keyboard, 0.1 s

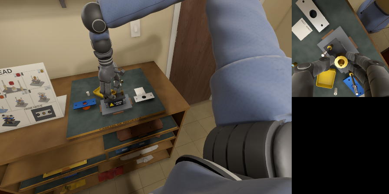R -175 465 508, 0 100 0, -36 0 -93, 27, tips 0 -26 177, 15 24 178, -15 24 179. Base. Camera 588, 0 70 71, 100 0 0

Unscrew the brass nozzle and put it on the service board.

> q9 x16 thumb 0 5 -2 index 0 -4 -2 middle 0 -5 -2
